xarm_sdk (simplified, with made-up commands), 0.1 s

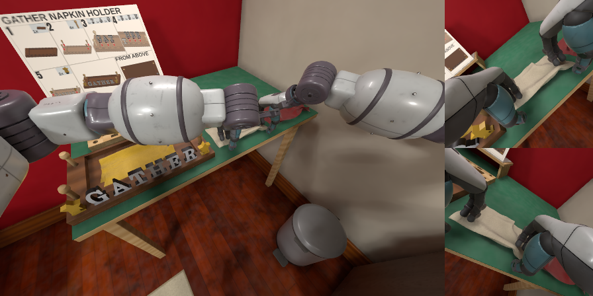R 707 -301 33, 0 1 -100, 97 26 0, 36, tips 21 30 153, 30 86 154, 6 86 155. L 659 -136 30, 0 0 -100, -100 -10 0, 36, tips 22 -30 154, 30 -86 154, 6 -86 155. Base. Camera 257 -18 457, 65 -15 -75, -23 -97 0
right.set_servo_cartesian([707.3, -300.6, 33.1, 179.9, -0.7, 105.0])
right.set_gripper_position(256)
right.move_thumb(21.4, 29.7, 153.4)
right.move_index(30.1, 85.9, 154.4)
right.move_middle(5.7, 86.0, 154.7)
left.set_servo_cartesian([658.9, -136.2, 29.9, 179.8, -0.1, -84.4])
left.set_gripper_position(255)
left.move_thumb(21.5, -29.9, 153.6)
left.move_index(29.9, -86.0, 154.5)
left.move_middle(5.6, -86.0, 154.7)
base.move(0.0, 0.0, 0.0)

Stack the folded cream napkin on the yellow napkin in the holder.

right.set_servo_cartesian([707.3, -300.6, 25.1, 179.9, -0.7, 105.0])
right.set_gripper_position(258)
right.move_thumb(21.4, 29.2, 153.4)
right.move_index(30.1, 85.0, 155.2)
right.move_middle(5.8, 85.2, 154.6)
left.set_servo_cartesian([658.9, -136.2, 21.9, 179.8, -0.2, -84.4])
left.set_gripper_position(253)
left.move_thumb(21.2, -29.8, 153.5)
left.move_index(29.9, -85.6, 154.6)
left.move_middle(5.6, -86.6, 153.9)
base.move(-0.1, 0.1, 0.0)
